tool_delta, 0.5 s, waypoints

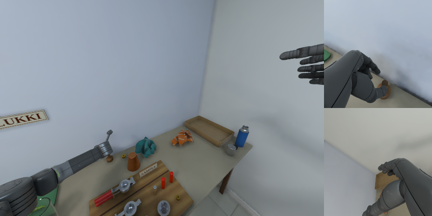R 305 0 264, -43 21 88, 90 15 41, 96, tips 15 -12 123, 21 106 124, 4 106 125, -13 107 122, -28 104 102. L -396 583 574, 7 81 58, 99 0 -12, 18, tips 15 -24 124, 15 -70 126, 6 -43 74, -10 -40 66, -22 -39 60. Base. Camera 694, 0 40 92, 100 0 0

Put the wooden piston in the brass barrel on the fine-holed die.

R500500500500500500500 L492500536500500500501t499500501i500500500m500500500r500500500l500500500 B500500500
